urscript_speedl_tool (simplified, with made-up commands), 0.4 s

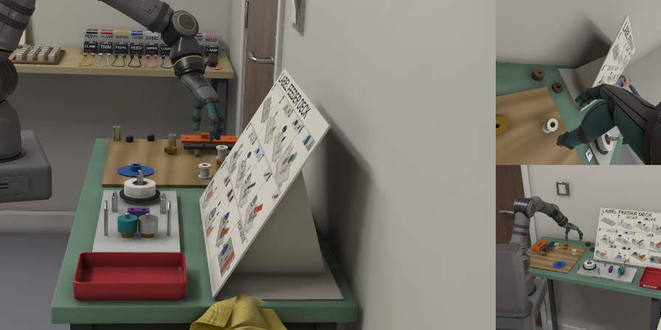R -65 430 1623, -1 100 -1, 51 0 -86, 64, tips 13 1 105, 20 78 106, 6 77 105. Base. Camera 541, 1 29 96, 100 -5 0

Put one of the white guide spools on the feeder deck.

speedl(in_tool([0.001, -0.001, 0.017, 0.00, 0.00, 0.00]), a=5)
rq_move(61)
set_thumb([0.000, 0.006, 0.000])
set_index([0.000, -0.003, 0.000])
set_middle([0.000, -0.008, 0.000])
set_base([0.000, 0.000, 0.000])
